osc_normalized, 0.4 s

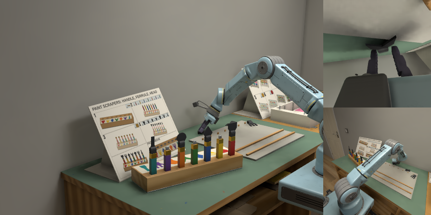R 749 -48 871, 35 46 -82, -67 73 13, 30. Base. Camera -519 1579 1526, 66 -70 -26, -73 -69 0

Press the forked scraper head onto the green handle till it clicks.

[0.010, 0.014, -0.024, 0.000, 0.000, 0.000, 0.15, 0.000, 0.000, 0.000]
